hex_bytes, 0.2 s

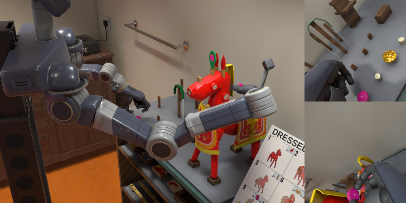R 261 479 1062, -48 14 86, 83 39 40, 11, tips 17 28 107, 18 64 109, 6 45 64, -10 42 58, -22 41 53. L -94 777 1480, 4 100 0, -100 4 -8, 21, tips 17 -22 107, 17 -72 107, 6 -43 74, -10 -40 66, -21 -39 59. Base. Camera 832, -2 44 90, 100 4 0

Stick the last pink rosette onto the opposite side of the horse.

6827B585F83692184BFFF800800800800800800800800800800800800800800800800800800800800800C84800800800800800800800800800800800800800800800800800800
